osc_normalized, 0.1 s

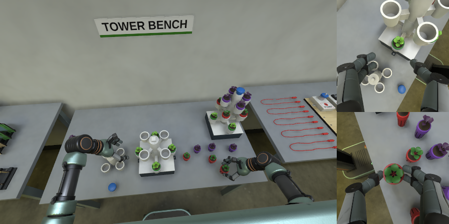R 345 -344 799, 16 48 -86, 95 -32 0, 39, tips 0 -28 145, 12 28 146, -12 29 147. L 450 199 928, 25 -43 -87, -87 -50 0, 76, tips 0 47 145, 12 -45 147, -12 -46 147. Base. Head -5 52. Camera 127 -7 1634, 61 -5 -79, -9 -100 0

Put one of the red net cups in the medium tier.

[0.080, 0.078, 0.116, 0.016, -0.001, 0.049, 0.62, 0.000, 0.009, -0.003, 0.000, -0.008, 0.000, 0.000, 0.000, 0.000, 0.000, 0.000, 0.000, 0.000, 0.000, 0.000, -0.20, 0.000, 0.000, 0.000, 0.000, 0.000, 0.000, 0.000, 0.000, 0.000, 0.000, 0.000, 0.000, 0.000, 0.000]
